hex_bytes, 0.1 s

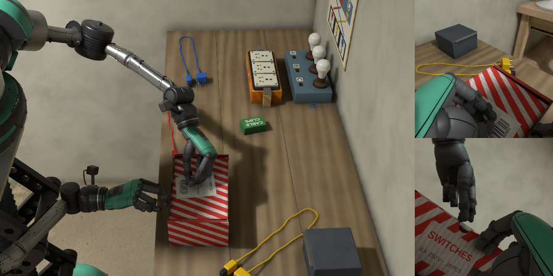R -119 1087 994, 82 58 -4, 58 -82 -3, 25, tips 15 26 125, 23 66 125, 6 66 125, -10 40 66, -22 39 60. L -42 1046 1036, -28 79 -55, -88 1 47, 0, tips 16 -41 124, 24 -50 125, 6 -48 124, -10 -41 61, -22 -40 55. Base. Camera 1155, 0 66 75, 100 0 0

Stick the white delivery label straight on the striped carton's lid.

800800800800800800B5F80080080080080080080080080080080080080080080082486B822800800800FFF800800800800800800800800800800800800800800800800800800
